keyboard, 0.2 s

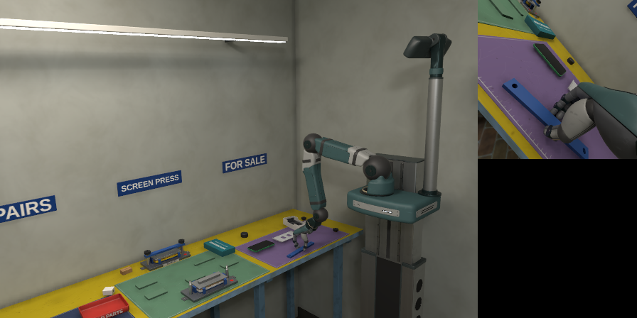R 290 855 1902, 2 100 5, -73 -2 68, 23, tips 15 25 125, 21 62 126, 4 64 125. Base. Camera 871, -1 19 98, 100 4 0

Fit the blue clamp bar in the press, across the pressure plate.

> x17 thumb 0 -1 0 index 0 3 -1 middle 0 -3 0
